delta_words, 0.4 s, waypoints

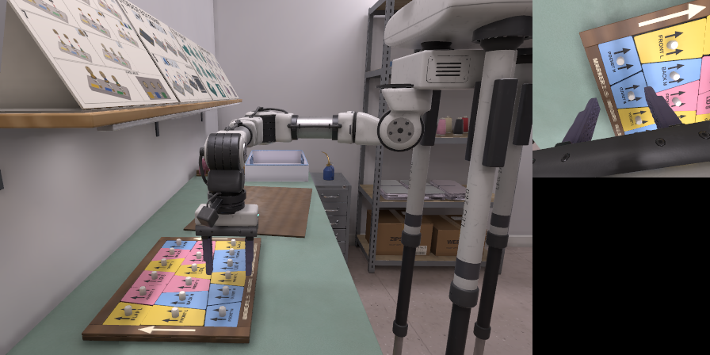R -73 319 591, -1 100 0, -100 -1 4, 64. Base. Camera 410, 0 23 97, 100 1 0

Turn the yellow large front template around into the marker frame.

R right 101 up 34 away 45 tipaway 0 open 16 B500500500
